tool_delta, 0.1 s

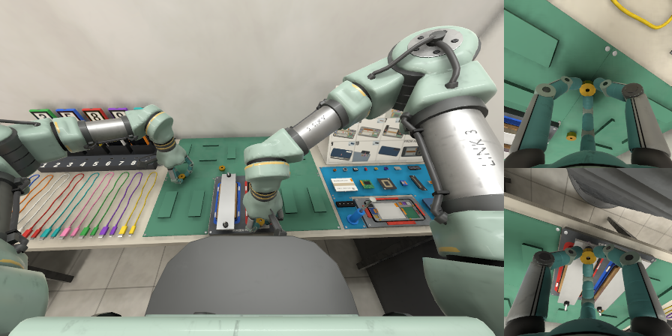R 26 462 211, 0 100 0, -99 0 15, 19, tips 0 -18 146, 16 9 146, -15 9 146. L -272 503 409, 0 100 0, -88 0 47, 21, tips 0 18 146, 16 -9 146, -16 -10 146. Base. Head 0 48. Camera 519, 0 75 67, 100 0 0

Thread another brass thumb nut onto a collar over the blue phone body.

R500501501500500500485t500510496i486493493m513494494 L499499497500500500484t500491497i489507495m510506495 B500500500
